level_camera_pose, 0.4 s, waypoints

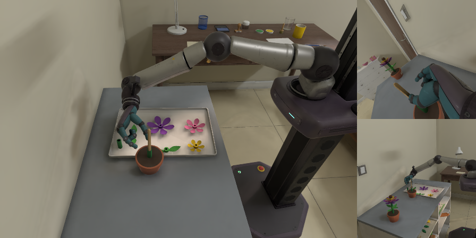R -114 574 513, 64 42 -64, -71 0 -70, 23, tips 14 20 125, 15 73 126, 6 43 74, -10 40 66, -22 39 60. Base. Camera 1533, 2 68 74, 100 -2 0
R471643378564542436429500430023t500500500i500500500m500500500r500500500l500500500 B500500500

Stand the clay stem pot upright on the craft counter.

R468643381564542436429500430023t501500500l501501500
